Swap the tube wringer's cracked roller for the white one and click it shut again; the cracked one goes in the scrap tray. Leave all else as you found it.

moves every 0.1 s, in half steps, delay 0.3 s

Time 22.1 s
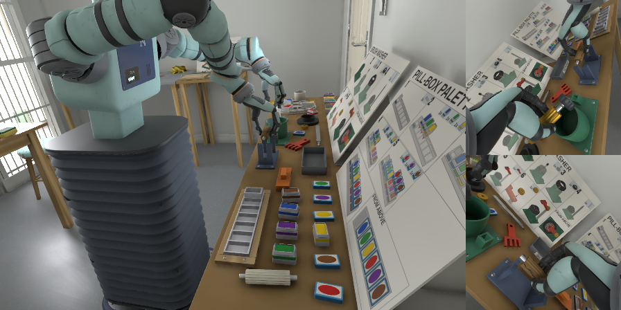C525 R517574446500600500597500475016t513525604i517554605m503554605e479488392 L529566495500600499429500570017t513476604i518446606m503445605e486530580

R541494479t501516495i500488496m500494498
R563492466t501515495i500489496
R584490456500502500500t501514495i500490496m500495498
R593494452t501514496i499490497
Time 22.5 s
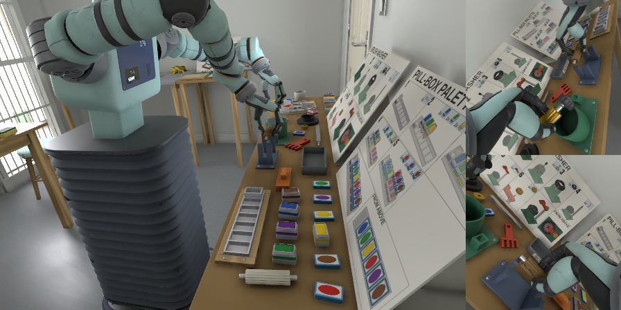C525 R520574445500600500597500475017t513525604i517554605m503554605e478488391 L529566495500600499429500570017t513476604i518446606m503445605e486530580

R590504455501502498500t501514496i499491497e505538496
R569522464
R543538475t501513496
R520536488
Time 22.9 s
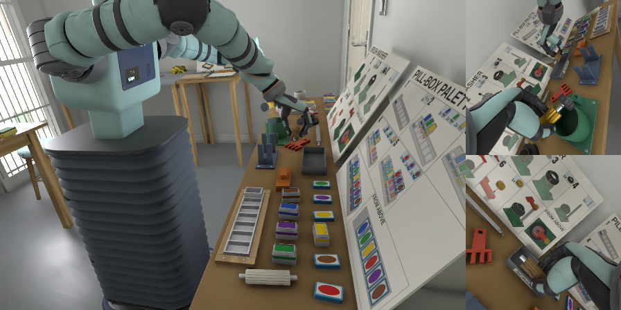C525 R539573435499600500597501474017t513524604i518554605m503554605e478491388 L529566494500600500429500570017t513476604i518446606m503445605e486530580

R505528496m500496499
R497514501i500492498
R496502500
hold
